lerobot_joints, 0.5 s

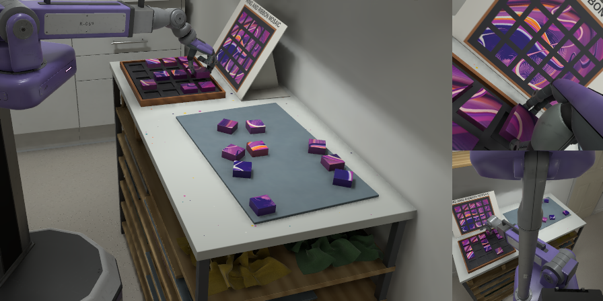R joints -48 83 56 -13 -48 22, 494 467 67, 0 0 -100, 85 52 0, 44, tips 15 16 122, 24 75 123, 7 75 123, -8 29 64, -17 31 56. Torso joints 695. Base. Camera 916 -1380 827, -15 85 -50, 98 20 5
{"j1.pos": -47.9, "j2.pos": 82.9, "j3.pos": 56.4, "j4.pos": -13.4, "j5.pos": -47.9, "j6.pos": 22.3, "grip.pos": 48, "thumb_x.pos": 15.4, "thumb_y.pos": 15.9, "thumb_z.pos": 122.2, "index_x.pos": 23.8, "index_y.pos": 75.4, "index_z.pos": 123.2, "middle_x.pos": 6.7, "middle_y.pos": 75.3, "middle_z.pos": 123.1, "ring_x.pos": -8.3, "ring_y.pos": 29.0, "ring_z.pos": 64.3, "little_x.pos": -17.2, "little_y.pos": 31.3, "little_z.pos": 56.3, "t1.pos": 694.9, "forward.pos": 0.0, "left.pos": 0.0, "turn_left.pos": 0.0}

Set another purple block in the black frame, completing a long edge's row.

{"j1.pos": -47.9, "j2.pos": 82.1, "j3.pos": 57.5, "j4.pos": -13.3, "j5.pos": -46.8, "j6.pos": 22.1, "grip.pos": 32, "thumb_x.pos": 17.3, "thumb_y.pos": 40.2, "thumb_z.pos": 116.0, "index_x.pos": 22.5, "index_y.pos": 62.4, "index_z.pos": 121.3, "middle_x.pos": 5.6, "middle_y.pos": 62.4, "middle_z.pos": 119.9, "ring_x.pos": -8.7, "ring_y.pos": 29.3, "ring_z.pos": 63.2, "little_x.pos": -16.4, "little_y.pos": 31.0, "little_z.pos": 57.6, "t1.pos": 694.8, "forward.pos": 0.0, "left.pos": 0.2, "turn_left.pos": 0.0}
